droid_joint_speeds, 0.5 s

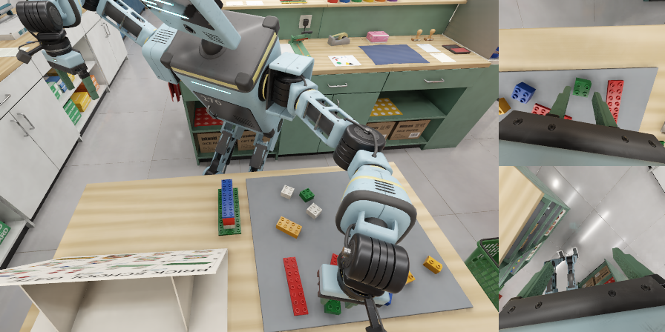R joints 13 133 37 108 131 -87 38, 434 -314 220, 0 0 -100, 0 -100 0, 110. L joints 124 58 -81 50 -96 98 12, 576 590 53, 1 -1 -100, 34 -94 1, 41. Torso joints 334. Base. Camera 789 495 625, -60 -33 -73, -49 87 0

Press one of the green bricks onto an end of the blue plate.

[-0.01, 0.00, 0.00, 0.00, 0.00, 0.01, 0.00, 0.00, -0.07, 0.02, -0.09, 0.03, 0.07, -0.13, 0.02, 0.63, 0.003, 0.000, 0.000, 0.000]
